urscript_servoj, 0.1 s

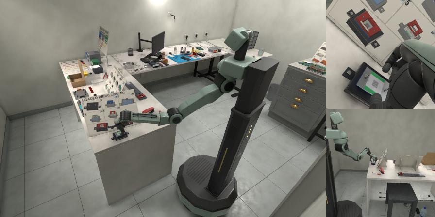R joints -60 49 54 -36 -91 66, 545 566 43, 0 -4 -100, 98 -20 1, 34, tips 21 20 133, 21 92 134, 8 52 89, -13 48 80. Torso joints 503. Base. Camera -406 1074 1019, 57 -58 -58, -69 -72 4
servoj([-1.0399, 0.8557, 0.9493, -0.6234, -1.5894, 1.1461])
rq_move(181)
set_thumb([0.021, 0.020, 0.133])
set_index([0.021, 0.092, 0.134])
set_middle([0.008, 0.052, 0.089])
set_ring([-0.013, 0.048, 0.080])
set_torso([0.503])
set_base([0.000, 0.000, 0.0000])

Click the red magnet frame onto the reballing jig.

servoj([-1.0400, 0.8695, 0.9880, -0.6248, -1.6333, 1.1153])
set_thumb([0.020, 0.020, 0.133])
set_index([0.021, 0.093, 0.135])
set_base([0.000, 0.000, -0.0001])
